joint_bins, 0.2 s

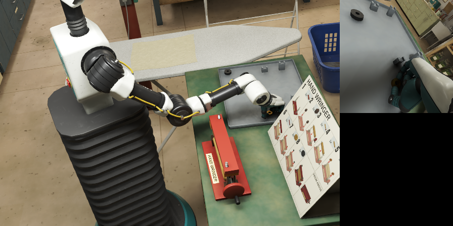R joints 36 3 61 16 -62 -22, 626 -227 1, 0 0 -100, 95 31 0, 9, tips 18 29 106, 18 63 107, 6 43 66, -10 41 58, -21 40 53. Torso joints 445. Base. Camera -160 -1373 1291, 22 72 -66, 90 -40 -14

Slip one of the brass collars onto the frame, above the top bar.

127 128 140 127 118 131 13 128 128 128 128 128 128 128 128 128 128 129 127 128 128 128 128 128 128 128
